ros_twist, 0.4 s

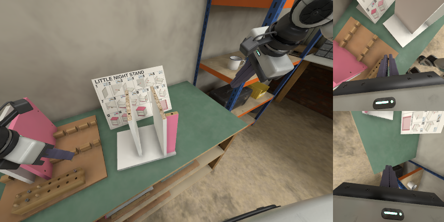R 460 -361 362, 46 -14 -87, 88 -3 47, 0. L 421 249 206, 30 -17 -94, -50 -87 0, 6. Base. Head -15 43. Camera 150 -21 592, 70 -19 -69, -26 -97 0

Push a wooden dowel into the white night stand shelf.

right_twist: {linear: {x: 0.000, y: 0.000, z: 0.000}, angular: {x: 0.00, y: 0.00, z: 0.00}}
right_gripper: {position: 0.005}
left_twist: {linear: {x: 0.023, y: -0.195, z: 0.136}, angular: {x: 0.01, y: 0.00, z: 0.01}}
left_gripper: {position: 0.000}
cmd_vel: {linear: {x: 0.000, y: 0.000}, angular: {z: 0.000}}
head: {pan: 0.00, tilt: 0.00}
